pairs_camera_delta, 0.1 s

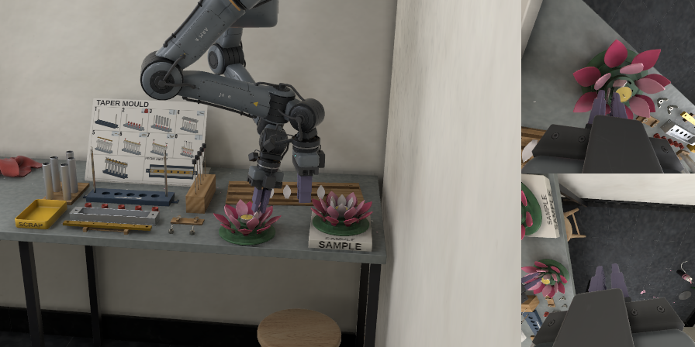R 108 56 1702, -1 94 35, 12 35 -93, 15. L -5 102 2041, -20 94 27, -93 -9 -37, 14. Base. Camera 898, 1 -93 -36

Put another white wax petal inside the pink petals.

R: position x=+0 y=+0 z=+0 | L: position x=+5 y=-23 z=-1 | base forward=+0 left=+0 turn_left=+0.0
